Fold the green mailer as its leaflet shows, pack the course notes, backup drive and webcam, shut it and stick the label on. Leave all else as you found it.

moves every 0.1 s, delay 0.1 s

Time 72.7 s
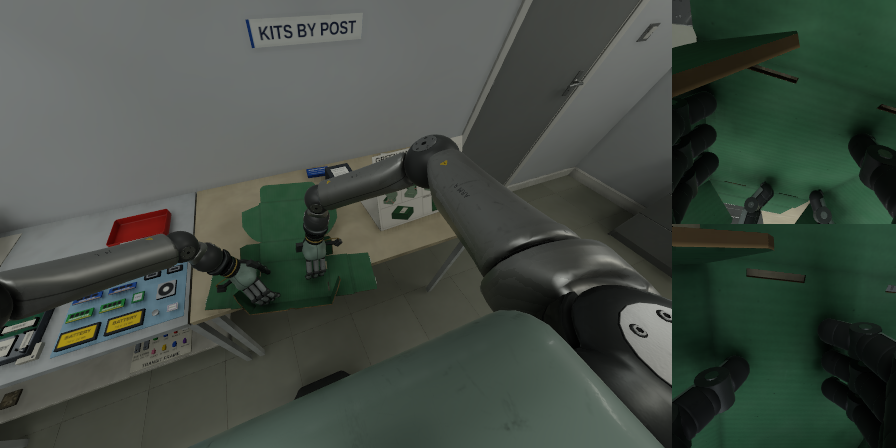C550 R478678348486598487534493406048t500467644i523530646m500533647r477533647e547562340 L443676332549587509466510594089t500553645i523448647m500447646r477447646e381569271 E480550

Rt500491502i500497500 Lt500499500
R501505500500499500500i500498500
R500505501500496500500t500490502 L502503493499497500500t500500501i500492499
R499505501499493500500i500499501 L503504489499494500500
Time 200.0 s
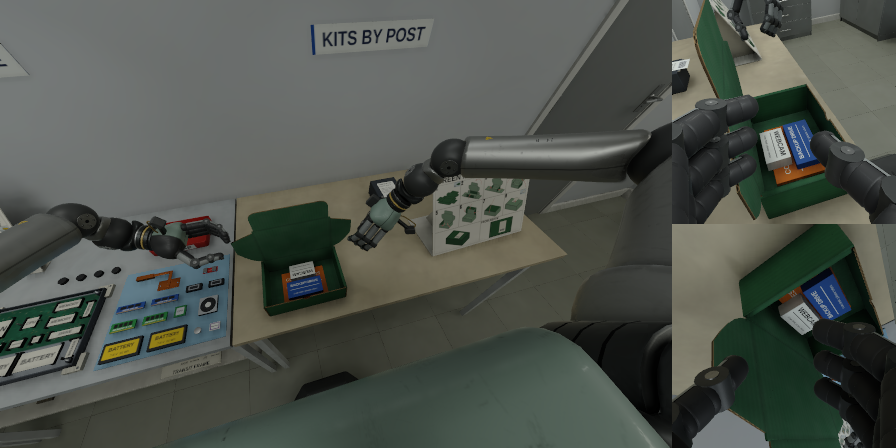C550 R519630352444582495486484402044t500466645i523527646m500527647r477527647e617541311 L425618334597521507503517402035t500527644i523474646m500474647r477474646e366570255 E485550

R505494520507485509500t500505500m500499500r500499500 L503492511494491490500
R505494520507485509500 L504493511495491490500
R505494520506484508500t500501500i500499500m500499500r500499500 L504493510495492490500
R505494520506484508500t500505499i500497499m500497499r500497499 L504493510494492490500
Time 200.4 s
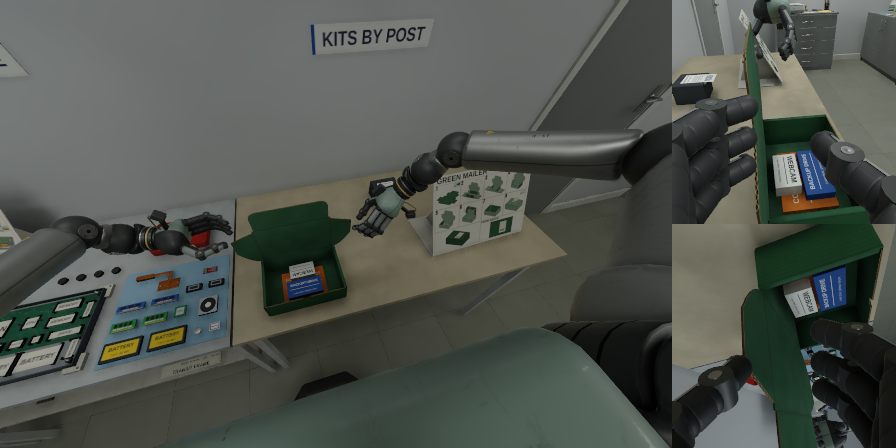C550 R521627360436576489508492401038t500470645i523526647m500526647r477526647e614542313 L426615339598509516516508402035t500527644i523474646m500474647r477474646e367579250 E485550

R504494518506486508500t500502500i500500501m500501500r500499500 L503493509495492490500
R503495511504491505500t500503500i500499500m500499500r500499500 L502495505497494494500
Rt500500501i500501500m500502500r500501500 L501497500499498498500
Rm500501500r500501500 L500498498
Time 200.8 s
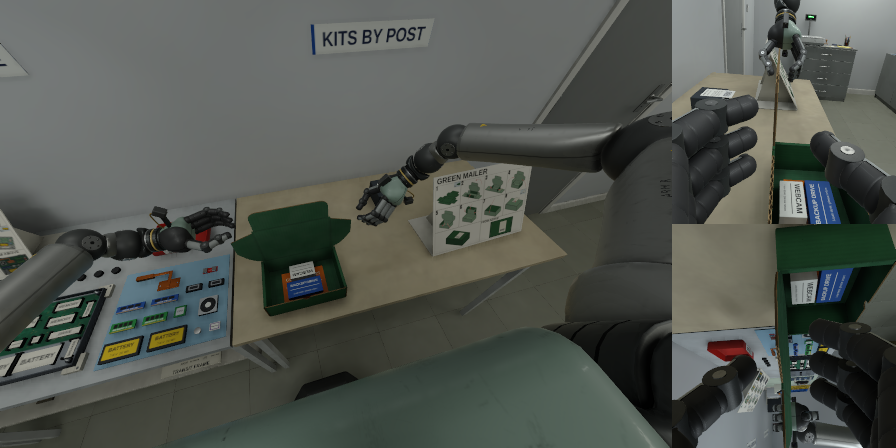C550 R523625366432571482525500403035t500473645i523525647m500525646r477525646e611541315 L427613343597500525525500403035t500527644i523474646m500474647r477474646e368586247 E485550

Ri500501500
R500500499
hold
hold
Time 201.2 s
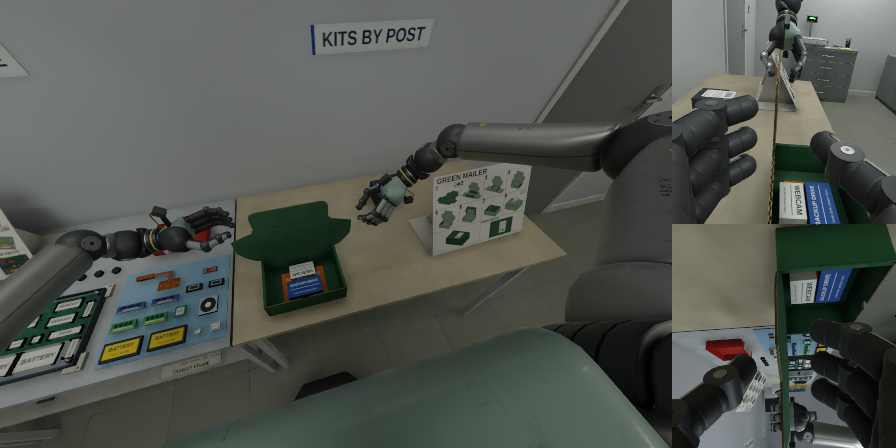C550 R523626366432571482525500403036t500472645i523526646m500526646r477526646e611541316 L427613343597500525525500403035t500527644i523474646m500474647r477474646e368586247 E485550

R500500499
hold
hold
hold
L518499504
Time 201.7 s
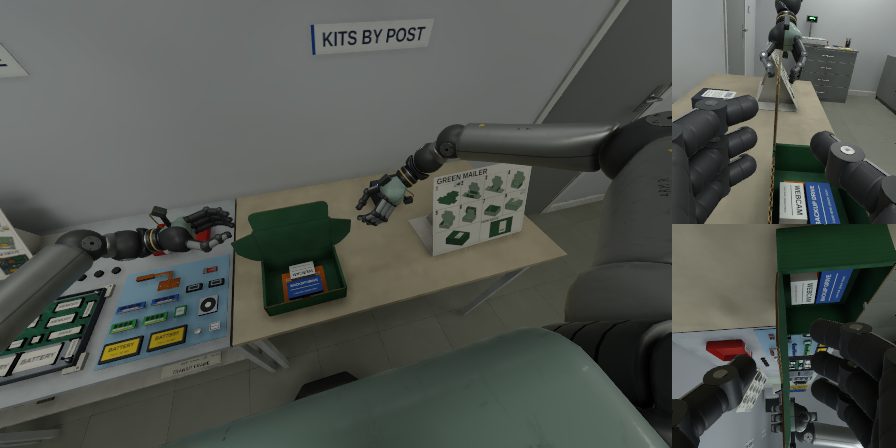C550 R522626366432571482525500403036t500472645i523526646m500526646r477526646e611542316 L427613342597500525525500403035t500527644i523474646m500474647r477474646e368586247 E485550

R500499498 L535499510
L542499511
L539498509500499500500
L524498505
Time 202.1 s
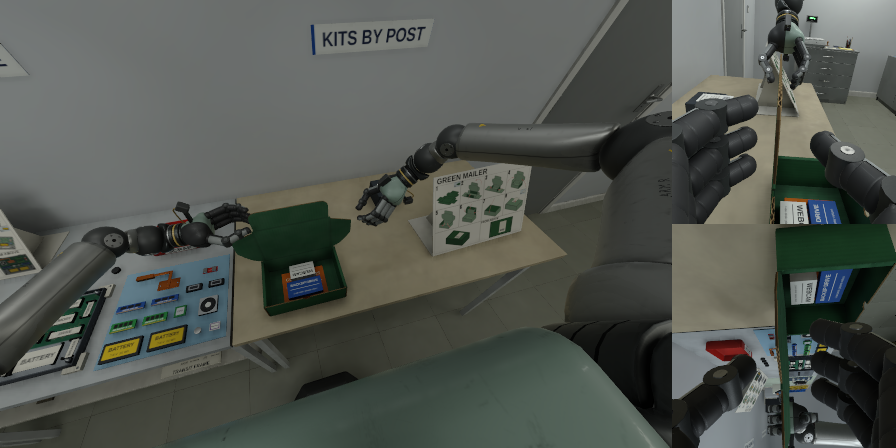C550 R522626366432571482525500403036t500472645i523526646m500526646r477526646e611542315 L443613347597500525525500403035t500527644i523474646m500474647r477474646e373592250 E485550

L507499501
hold
R499499499
hold
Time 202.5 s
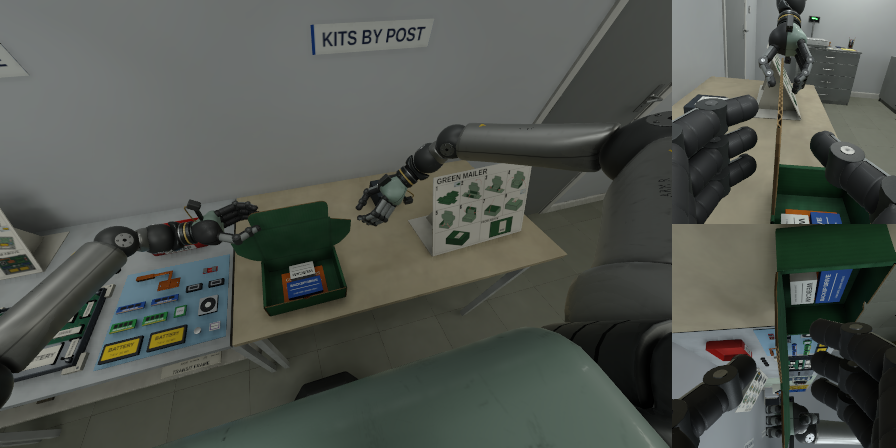C550 R522626366432571482525500403036t500472645i523526646m500526646r477526646e611542316 L445613348597500525525500403035t500527644i523474646m500474647r477474646e374593251 E485550

hold
Lt500498500i500503500m500503500r500502500
Lt500496500i500504500m500505500r500504500
hold
Lt500496500i500504500m500505500r500504500
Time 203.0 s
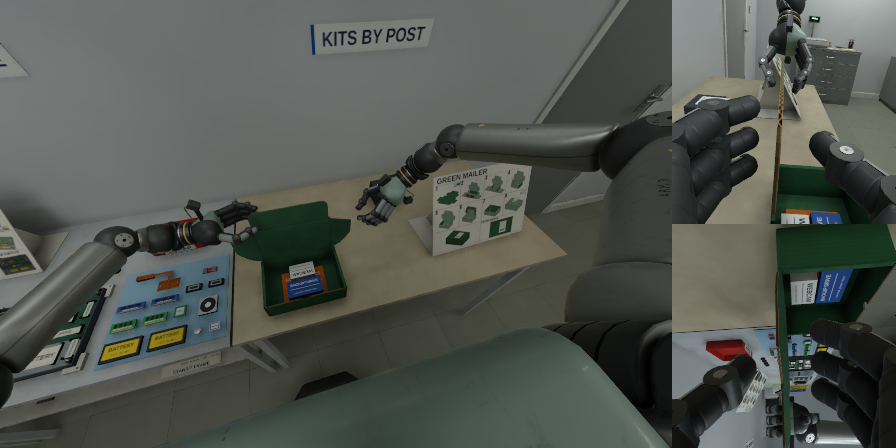C550 R522626366432571482525500403036t500472645i523526646m500526646r477526646e611542316 L444613348597500525525500403030t500525644i523477646m500477647r477476646e374593251 E485550

L501499498501500500500t500496500i500504500m500505500r500504500
Li500504500m500505500r500504500
Lt500496500i500504500m500505500r500504500
Lt500496501i500504501m500505500r500504501
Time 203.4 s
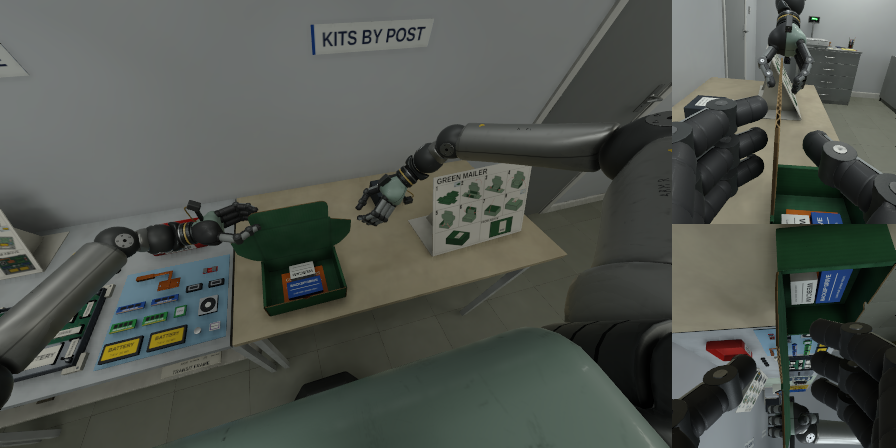C550 R522626366432571482525500403036t500472645i523526646m500526646r477526646e611542316 L445613348597500525525501403021t500521644i523481646m500483647r477481646e374593250 E485550

Li500504501m500505500r500504501
L500500498502500500500t500496500i500504500m500505500r500504500
L501500496508500502500t500495500i500506500m500505500r500506500
L501500493514500504500t500495500i500506500m500505500r500506500
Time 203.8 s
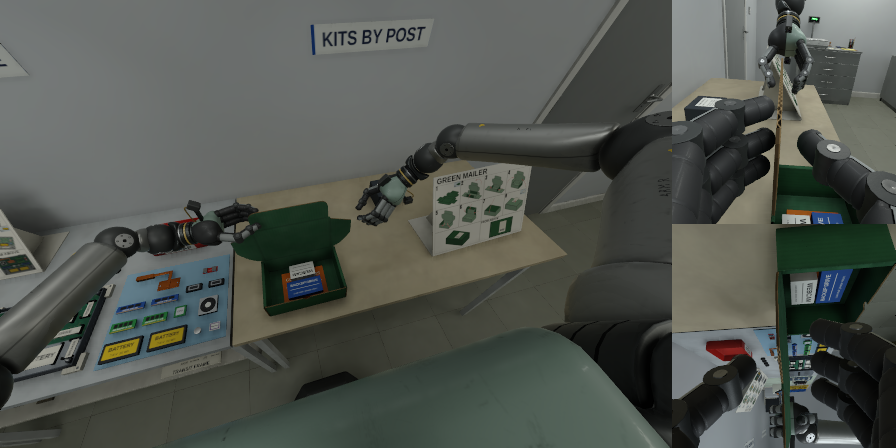C550 R522626366432571482525500403036t500472645i523526646m500526646r477526646e611542316 L445613347597500525525503403012t500517645i523486647m500488647r477485647e373593250 E485550

L501499492518500505500t500495500i500505500m500505500r500505500
L502500492518500505500t500495500i500506500m500506500r500506500e495494496
L502501492518500505500t500495500i500504500r500506500
L502501492518500505500t500499500i500502499m500501500r500501500
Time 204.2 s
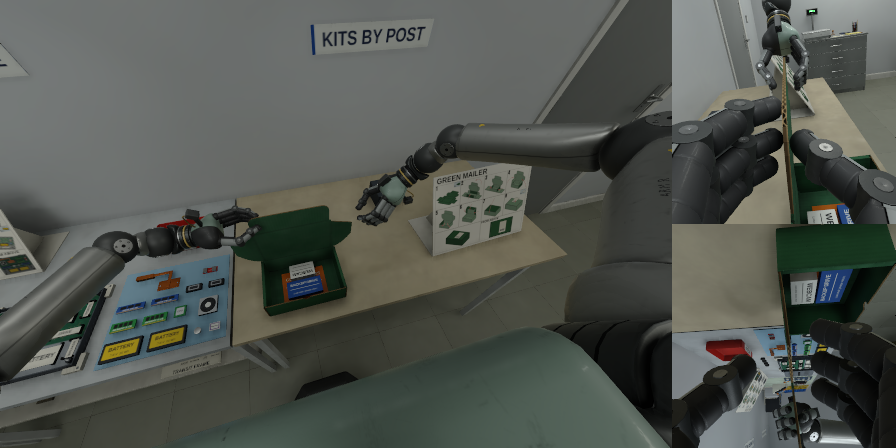C550 R522626366432571482525500403036t500472645i523526646m500526646r477526646e611542316 L445614345597500525524529407001t500512645i523490648m500493647r477492647e371591247 E485550

L502502493518500505500t500492496i500506497m500503498r500503498
L502503493518500504500t500484492i500512494m500507496r500506496
L502504493518500505500t500479489i500516493m500510495r500509495
L501505494518500505500
